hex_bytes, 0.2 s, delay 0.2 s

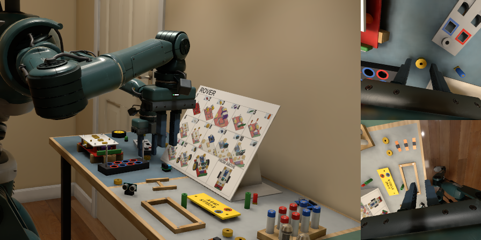R -16 251 981, 0 100 0, -82 0 -57, 19. L -93 442 1555, 0 100 0, 82 0 58, 42. Base. Camera 471, 1 20 98, 100 -5 0

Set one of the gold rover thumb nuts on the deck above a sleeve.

800800800800800800D2A7FA7FB809800800800FFF800800800
